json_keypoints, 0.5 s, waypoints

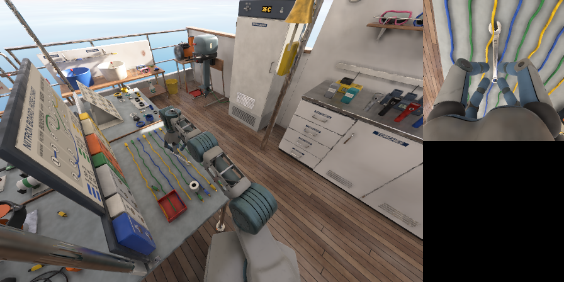R 568 484 75, 0 0 -100, -29 96 0, 31, tips 0 -25 158, 25 0 157, 0 25 157, -25 0 157. Base. Head 9 45. Camera 20 177 737, 70 11 -71, 16 -99 0
{"arm": {"points": [568.2, 484.7, 194.5, 575.8, 460.1, 74.6, 560.8, 508.8, 74.4], "thumb": [0.0, -25.2, 157.9], "index": [24.8, 0.0, 157.5], "middle": [0.0, 24.7, 157.4], "ring": [-24.9, 0.0, 157.5]}, "base": [0.0, 0.0, 0.000], "head": [0.162, 0.785]}

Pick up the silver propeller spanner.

{"arm": {"points": [556.2, 473.8, 137.2, 564.0, 449.1, 17.2, 548.7, 498.4, 17.2], "thumb": [0.0, -25.4, 157.9], "index": [25.4, 0.0, 157.8], "middle": [0.0, 25.5, 157.8], "ring": [-24.7, 0.0, 157.9]}, "base": [0.1, 0.0, 0.000]}
